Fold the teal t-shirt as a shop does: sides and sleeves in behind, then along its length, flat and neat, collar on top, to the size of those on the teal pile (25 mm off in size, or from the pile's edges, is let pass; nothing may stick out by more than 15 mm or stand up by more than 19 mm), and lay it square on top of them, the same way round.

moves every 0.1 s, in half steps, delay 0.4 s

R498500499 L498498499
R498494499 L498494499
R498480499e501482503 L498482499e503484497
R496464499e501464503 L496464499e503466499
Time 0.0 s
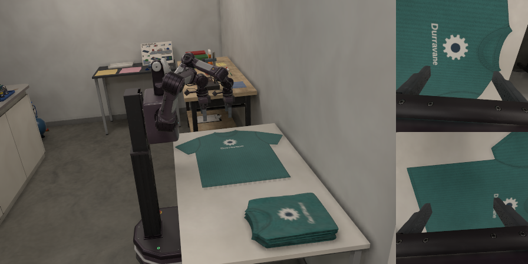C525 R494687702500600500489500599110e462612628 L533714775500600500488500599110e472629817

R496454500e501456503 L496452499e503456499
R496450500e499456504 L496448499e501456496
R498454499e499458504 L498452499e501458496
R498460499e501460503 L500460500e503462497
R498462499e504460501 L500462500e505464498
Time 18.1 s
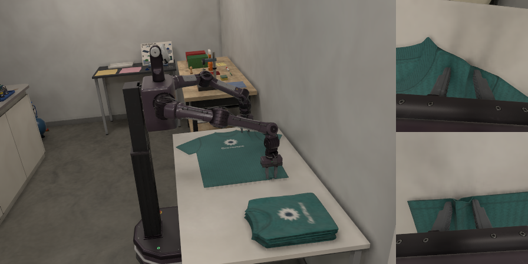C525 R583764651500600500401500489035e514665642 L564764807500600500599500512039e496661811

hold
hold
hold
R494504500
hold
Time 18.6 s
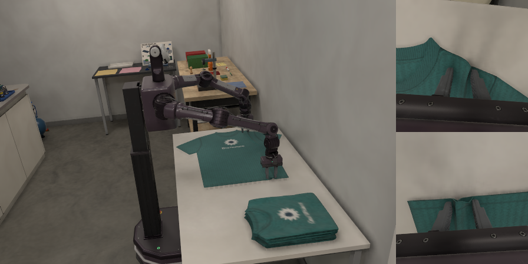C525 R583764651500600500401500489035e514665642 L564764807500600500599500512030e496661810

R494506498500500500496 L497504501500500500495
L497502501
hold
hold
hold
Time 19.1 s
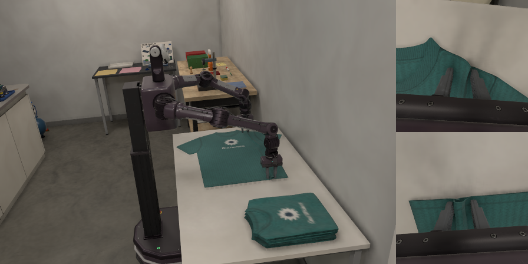C525 R583764651500600500401500489026e514665642 L564764807500600500599500512030e496661810

R496504500
R496504500500500500495 L496502499502500501495
hold
R494506498
hold
R494504500
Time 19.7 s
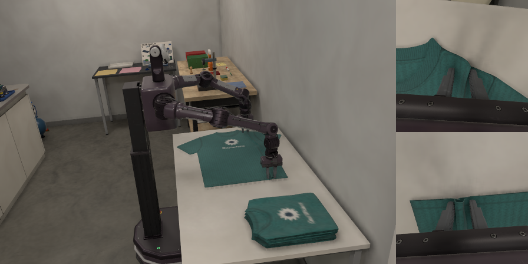C525 R583764651500600500401500489026e514665642 L564764807500600499599500512026e496661810

hold
R496506500499500502495 L497502501500500500496
hold
R496504500500500500500
hold
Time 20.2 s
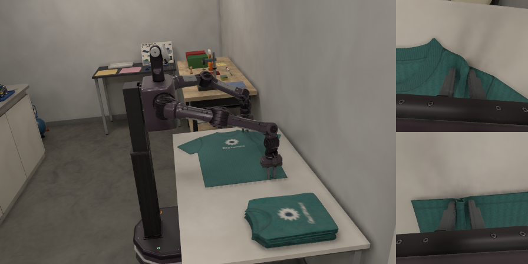C525 R583764651500600500401500489021e514665642 L564764807500600500599500512021e496661810

L496502499
R494506500
R494506500500500500495 L496500500501500498495
hold
R494504500 L498502499500500500500
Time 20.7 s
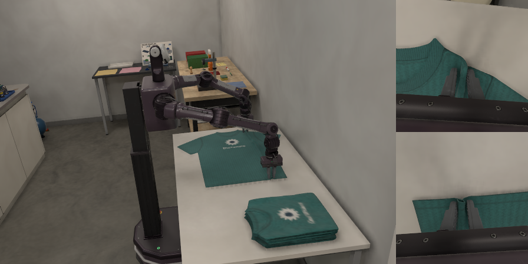C525 R583764651500600500401500489017e514665643 L564764807500600500599500512017e496661810

hold
hold
R496506500
R496506500500500500497 L497502501500500500496
R494506500500500500497
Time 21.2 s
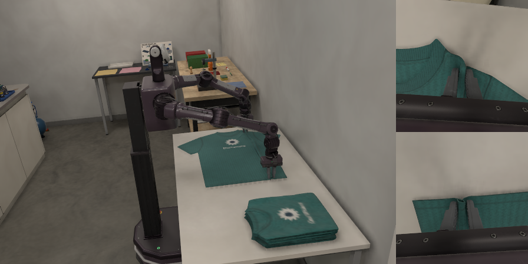C525 R583764651500600500401500489012e514665642 L564764807500600500599500512012e496661810

hold
hold
hold
hold
R494506498500500500497 L496502499500500500497
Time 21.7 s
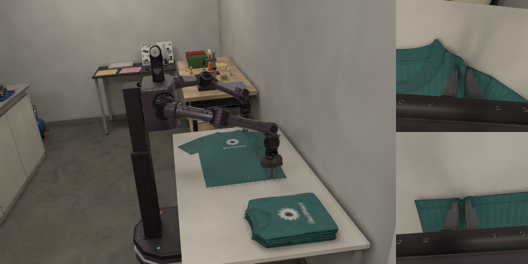C525 R583764651500600500401500489009e514665642 L564764807500600500599500512012e496661810

hold
R494506498499500502503 L496502500500500500504
hold
R494506498500500500495 L496502499500500500495
hold
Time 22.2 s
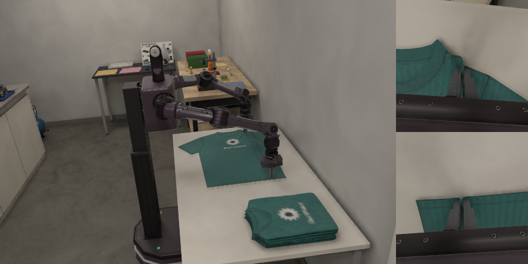C525 R583764651500600500401500489004e514665642 L564764807500600500599500512003e496661810

hold
hold
hold
hold
hold
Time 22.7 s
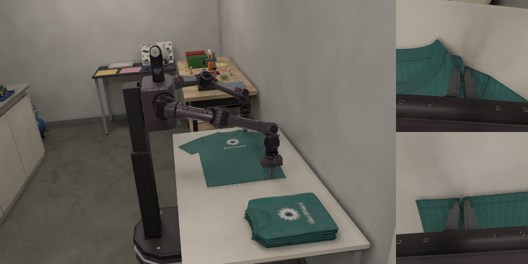C525 R583764651500600500401500489005e514665642 L564764807500600500599500512005e496661810

R494504500
hold
R494506498
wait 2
R493488497 L496484500
R491470496 L495466502
R491452494 L494450504
R491444496499500497500 L492444503501500498500
